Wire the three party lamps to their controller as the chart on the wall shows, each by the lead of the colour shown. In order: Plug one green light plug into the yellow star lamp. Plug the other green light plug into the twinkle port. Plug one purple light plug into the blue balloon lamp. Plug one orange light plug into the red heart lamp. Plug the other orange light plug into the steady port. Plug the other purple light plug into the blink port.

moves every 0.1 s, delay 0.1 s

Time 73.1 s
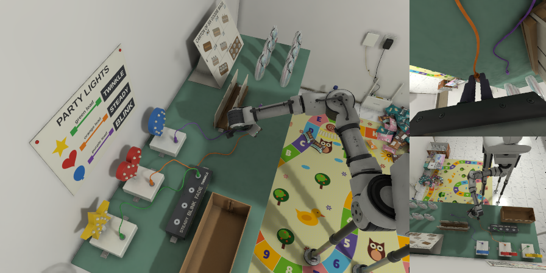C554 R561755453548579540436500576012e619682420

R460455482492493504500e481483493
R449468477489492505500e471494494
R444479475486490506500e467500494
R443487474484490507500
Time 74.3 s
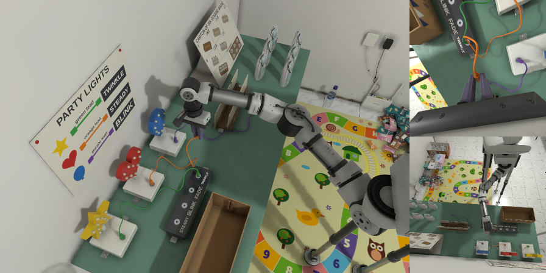C554 R495735420510598484413516546012e577688406

R451498457481501513500
R456499453482502514500
R462500449482503514500e500516500
R472500444483504514500e515520515
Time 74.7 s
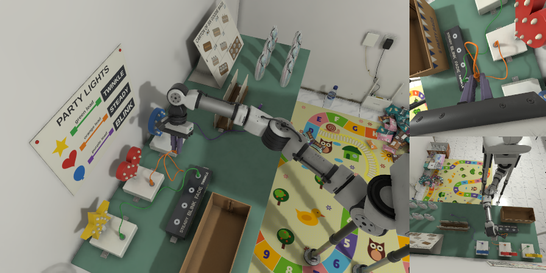C554 R475734400492590458411512543012e564695396

R484500440484505514500
R502501444485505514500
R521501451487504512500
R533507458490503510500e549537528
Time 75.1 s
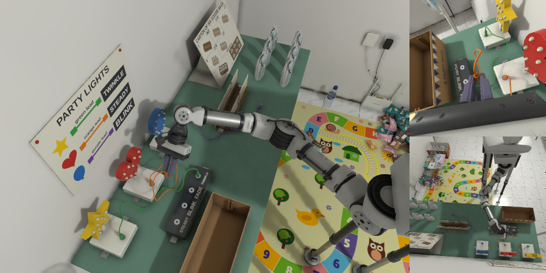C554 R473735374470573439412503547012e579710408

R534523465492502507500e545536520
R529538473494501505500
R519544484496501503500
R511539492
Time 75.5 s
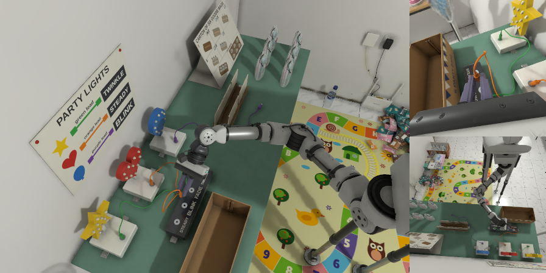C554 R484748362462565434413500549012e594726413

R505527497
R503516498
R502507499
hold
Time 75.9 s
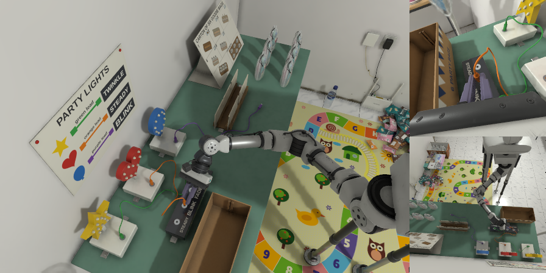C554 R486756360462564433413500549012e596731413

hold
R497501495
R493502489e493498498
R490504483e489498496
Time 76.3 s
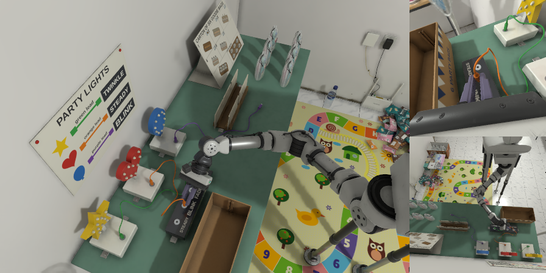C554 R484757358463564433413500549012e595731412

R489505480e487500494
R489507480e488501494
R490509482
R492508486
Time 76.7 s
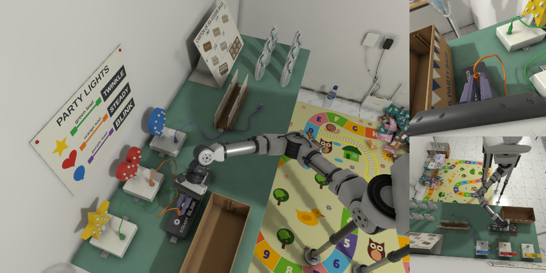C554 R480760350463565433413500549012e589731410

R495508491
R498507496
R499507499
R500507500
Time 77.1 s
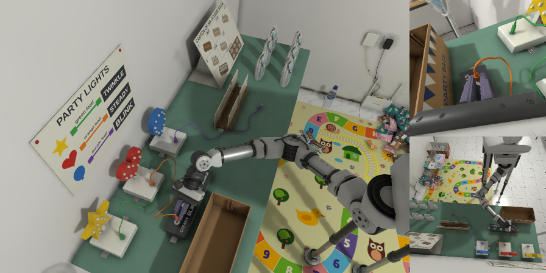C554 R479763348462564433413500549012e588733408

R500507500
R500508500
R500510501
R500512501
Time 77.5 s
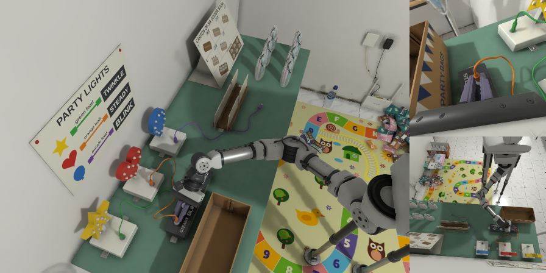C554 R478765347462564433413500549012e588734408

R500514501
hold
R500509501
hold
hold
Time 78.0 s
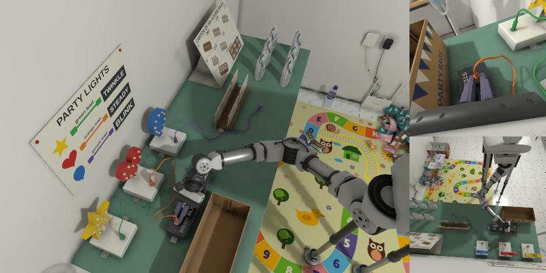C554 R478767347462563432413500549012e589736407

R500506501
R500502501
R500500501
R500499501
R500498501
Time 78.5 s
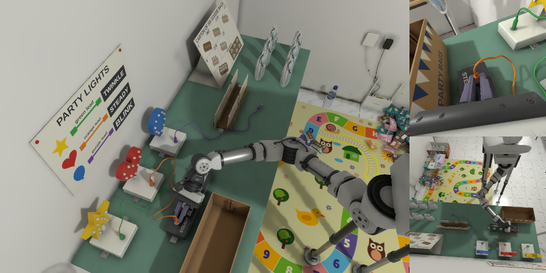C554 R478767347462564433413500549012e588735407

hold
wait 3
R500500500
hold
hold
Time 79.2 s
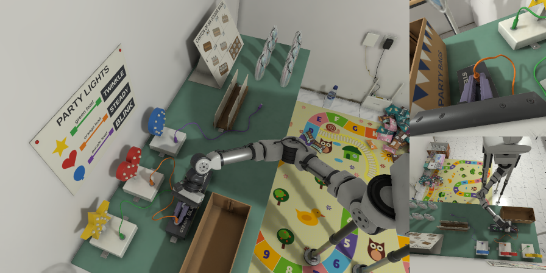C554 R478767347463565433413500549012e588735407

hold
R500500500500500500517
hold
hold
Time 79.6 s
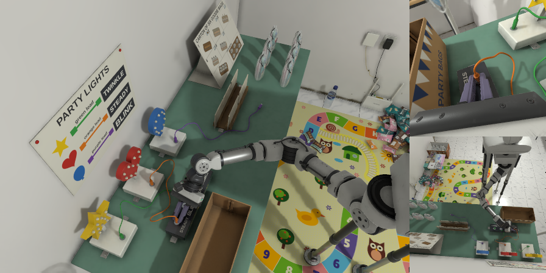C554 R478767347463565433413500549012e588735407

hold
hold
hold
R501498502
R504493506
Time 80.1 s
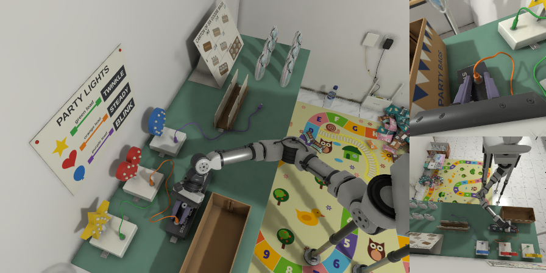C554 R478766347463565433413500549029e588735407

R508487514
R514478525
R520472535501500500500
R528471545503500499500e526482517
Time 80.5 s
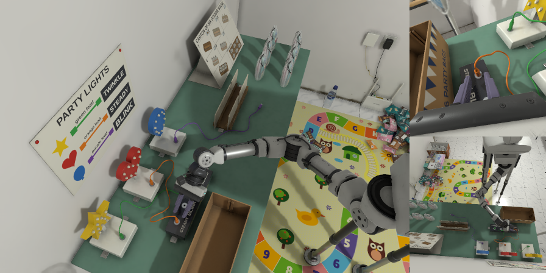C554 R483759355462565434413500549029e594732412

R533473552505500497500e529476518
R535475555508500494500e526472516
R536479555511500492500e524467514
R536485555515500490500e521462512
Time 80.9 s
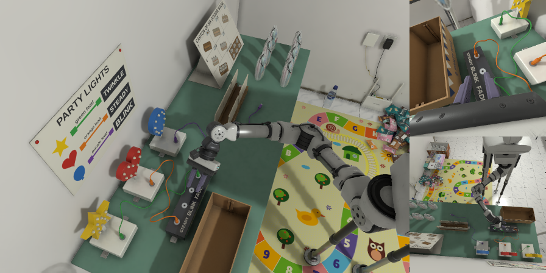C554 R495749375465571439413500550029e604724417

R536488555518500489500e518461509
R535492556519500488500e516463506
R535495557519501488500e514465505
R536497557520501487500e515465502
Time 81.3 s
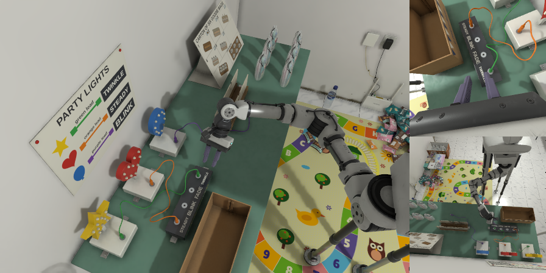C554 R510744399476588459414501550029e612708421

R536498557520501487500e512469501
R536500557520501487500e513471499
R537502557521501487500
R537503558521501487500
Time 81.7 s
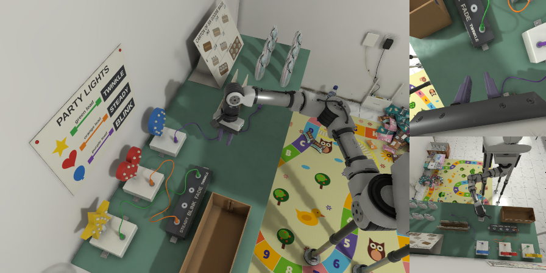C554 R527743426495599490415501552029e620693422

R536502558521501487500e509481498
R536504558520501487500e507483498
R535504557520501488500e506486498
R535505557521501488500e506489498
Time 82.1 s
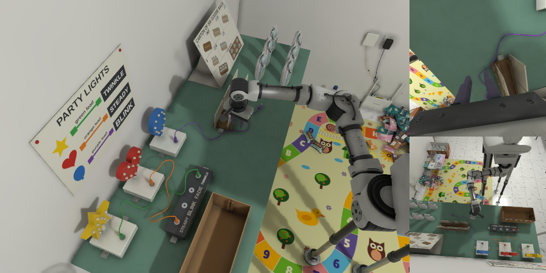C554 R543744451514597519416501554029e624686421

R536506558520501488500e506491498
R537508558518501489500e505495499
R537510558516501490500e506501500
R536513558513501492500e505509502
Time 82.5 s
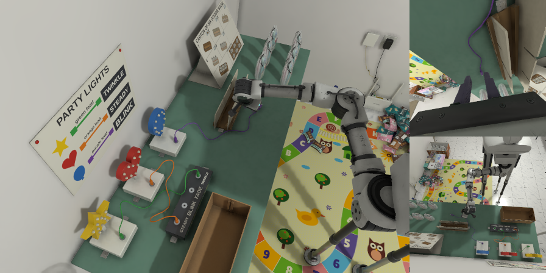C554 R559747476530585544417501555029e626684421

R532518553509500495500e505514503
R525525540506500497500e503516503
R516527526e500516503
R508522515
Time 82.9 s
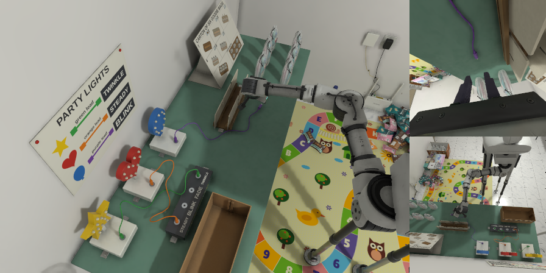C554 R571755495536577553417500556029e627690422

R504515507501499500500
hold
R500502500
hold
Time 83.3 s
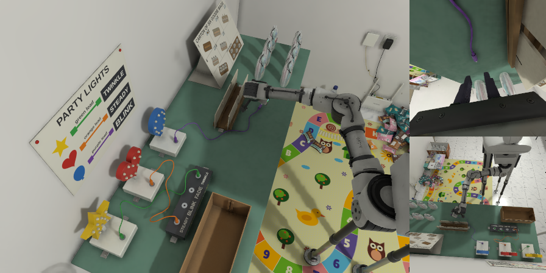C554 R573760498536576554417500555029e627693422

hold
R501506501
R501511502500499500500
R502517504500498500500
R503521504500497500500
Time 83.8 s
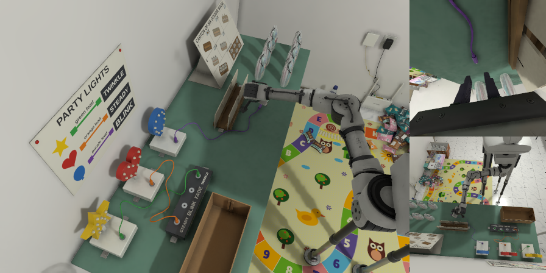C554 R573763499535577554416500554029e628695422

R503523503500497500500e502511501
R502522503500497500500e501507500
R501518502
R501514501
